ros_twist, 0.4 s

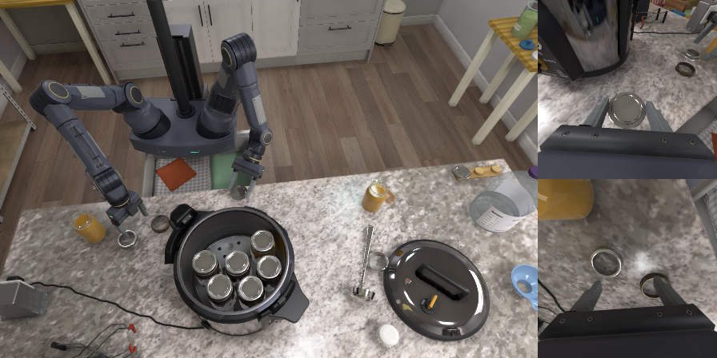R 551 -103 67, 18 10 -98, -88 45 -11, 92. L 434 272 99, 71 -38 -60, -47 -88 0, 64. Base. Camera 1113 389 1168, -57 0 -82, 0 100 -1

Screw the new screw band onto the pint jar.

right_twist: {linear: {x: 0.048, y: -0.048, z: -0.014}, angular: {x: -0.34, y: 0.11, z: 1.79}}
right_gripper: {position: 0.092}
left_twist: {linear: {x: 0.000, y: 0.000, z: 0.000}, angular: {x: 0.00, y: 0.00, z: 0.00}}
left_gripper: {position: 0.062}
cmd_vel: {linear: {x: 0.000, y: 0.000}, angular: {z: 0.000}}
